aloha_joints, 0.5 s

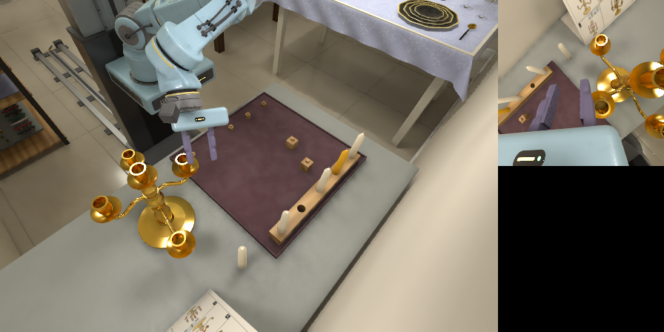R joints -28 66 -95 99 -65 -67 -30, 649 -233 263, 58 -39 -71, -55 -83 1, 33. Torso joints 481. Camera 942 -390 684, -39 42 -82, 72 70 2
[-0.489, 1.151, -1.652, 1.728, -1.135, -1.163, -0.522, 0.46, 0.481]

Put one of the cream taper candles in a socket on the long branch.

[-0.383, 1.333, -1.548, 1.470, -1.134, -1.014, -0.320, 0.46, 0.480]
